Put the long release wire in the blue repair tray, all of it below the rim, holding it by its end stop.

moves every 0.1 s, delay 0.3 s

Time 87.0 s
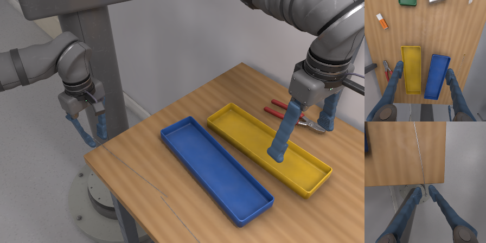C545 R441670406505600495433500426020e360599378 L555624363500600500417500444121e542583442

hold
hold
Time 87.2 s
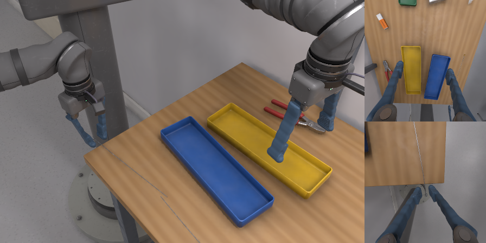C545 R441670406505600495433500426020e360599378 L555624363500600500417500444121e542583442

hold
hold
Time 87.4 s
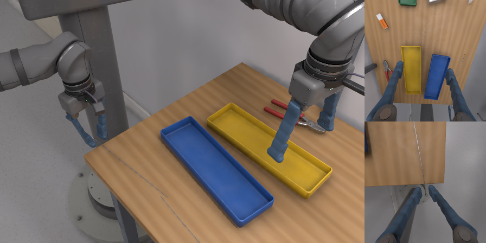C545 R441670406505600495433500426020e360599378 L555624363500600500417500444121e542583442

hold
hold
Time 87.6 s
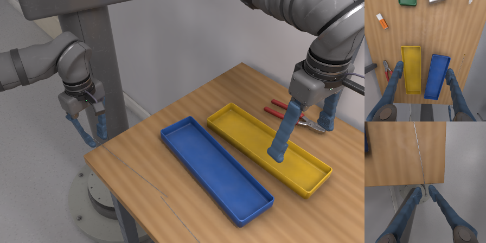C545 R441670406505600495433500426020e360599378 L555624363500600500417500444121e542583442

hold
hold
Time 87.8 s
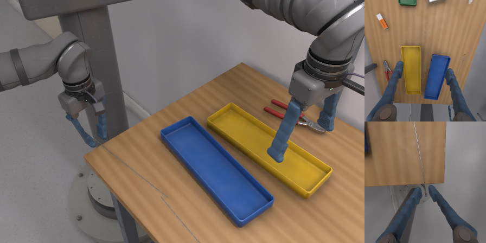C545 R441670406505600495433500426020e360599378 L555624363500600500417500444121e542583442

hold
hold
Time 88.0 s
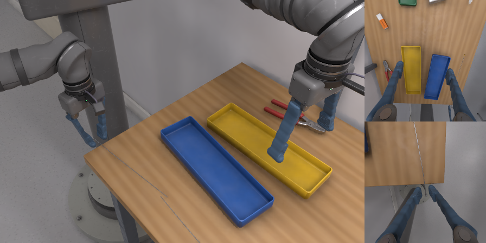C545 R441670406505600495433500426020e360599378 L555624363500600500417500444121e542583442

hold
hold
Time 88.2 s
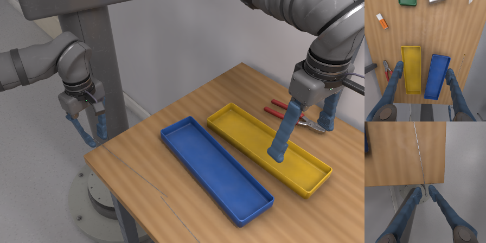C545 R441670406505600495433500426020e360599378 L555624363500600500417500444121e542583442

hold
hold
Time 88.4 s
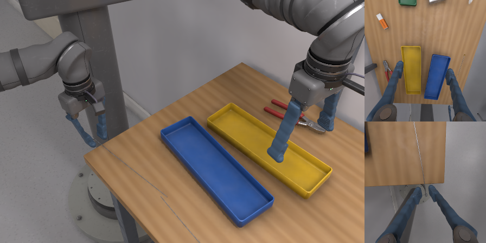C545 R441670406505600495433500426020e360599378 L555624363500600500417500444121e542583442

hold
R498501501500501500500
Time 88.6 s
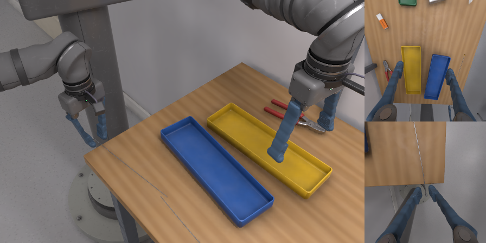C545 R441670406505600495433500426020e360599378 L555624363500600500417500444121e542583442

R496503503
R494504504500502500500
R494505505500502500500
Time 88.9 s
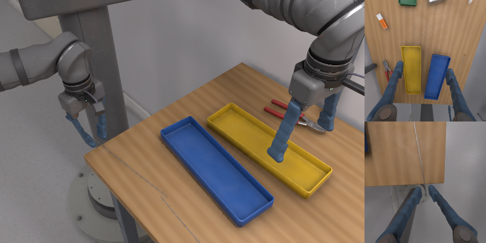C545 R441670406505600495433500426020e360599378 L555624363500600500417500444121e542583442

R496504504500502500500
R498502502
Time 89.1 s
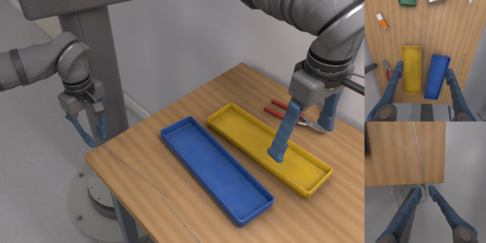C545 R441670407505600495432500426020e360599378 L555624363500600500417500444121e542583442

hold
R499500500500500500487
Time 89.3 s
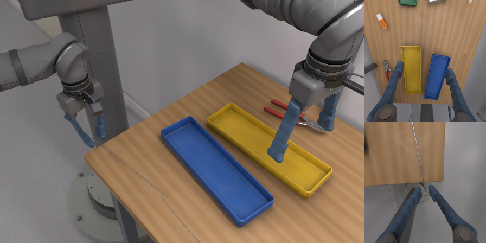C545 R440671407505600495431500427020e359600379 L555624363500600500417500444121e542583442

hold
R500500500
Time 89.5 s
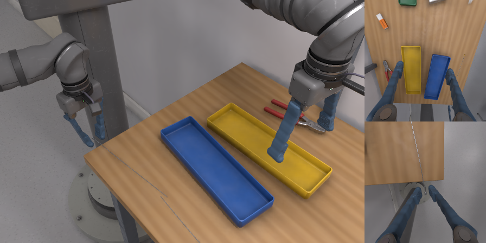C545 R439671408505600495431500428020e359600379 L555624363500600500417500444121e542583442

hold
hold
hold
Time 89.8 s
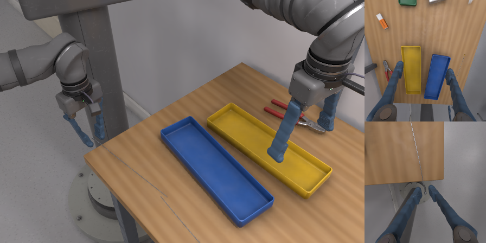C545 R439671408505600495431500428020e359600379 L555624363500600500417500444121e542583442

hold
hold
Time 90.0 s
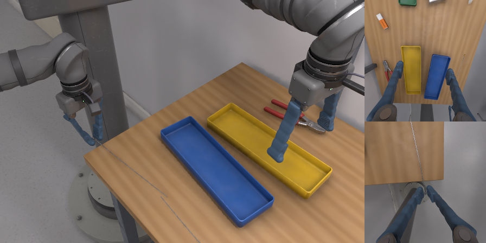C545 R439671408505600495431500428006e359600379 L555624363500600500417500444121e542583442

R503490498499500499500
R507478496498500498500
R513463492496500496500
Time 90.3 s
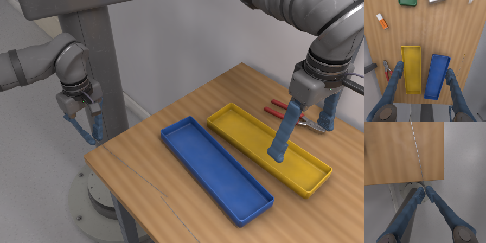C545 R439671408505600495431500428005e359600379 L555624363500600500417500444121e542583442

R518453490495501495500
R527450490494501494500e520472489
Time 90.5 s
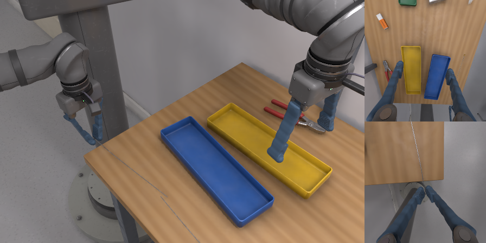C545 R439671408505600495431500428005e359600379 L555624363500600500417500444121e542583442

R537452492494503494500
R549464495495504495500
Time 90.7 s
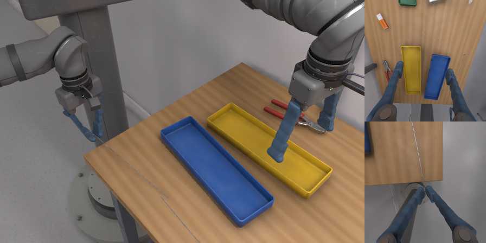C545 R441666407507599493431500428005e360596377 L555624363500600500417500444121e542583442

R558476499496506496500
R564488503498507498500
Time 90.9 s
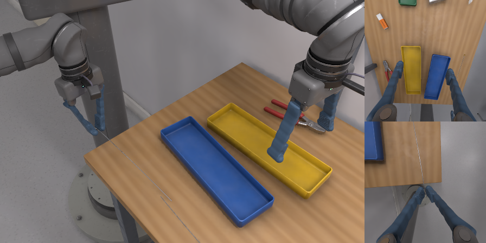C545 R445657405510599490430500428005e362591375 L555624363500600500417500444121e542583442

R567496505498507498500e568497507
R569500506499508498500e568501513
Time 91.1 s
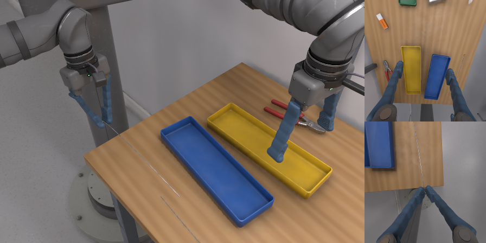C545 R452651404513598486429500430005e369588374 L555624363500600500417500444121e542583442

R569502507499508498500e565503517
R566502507499507498500e561502519
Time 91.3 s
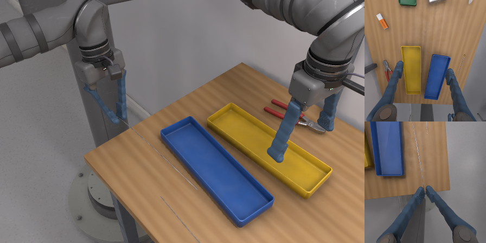C545 R462648404514598484426500432005e379585374 L555624363500600501417500444121e542583442

R560502506499507498500e554502521
R549502505499505498500e543502518
